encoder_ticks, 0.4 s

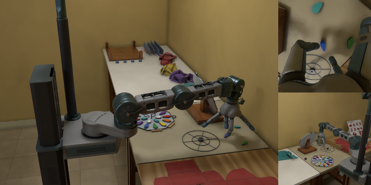R joints 37 -38 76 15 -22 90 129, 734 -65 47, -1 0 -100, -29 -96 0, 50, tips 0 -34 157, 124 0 138, 0 34 158, -124 0 138. Torso joints 578. Base. Camera 20 -1304 884, 17 89 -42, 98 -19 0
2469,1619,2915,2214,1801,3069,3520,50,0,-34,157,124,0,138,0,34,158,-124,0,138,578,0,0,2048

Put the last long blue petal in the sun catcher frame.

2481,1603,2929,2195,1803,3066,3532,50,0,-34,157,123,0,139,0,34,158,-125,0,138,578,0,0,2048
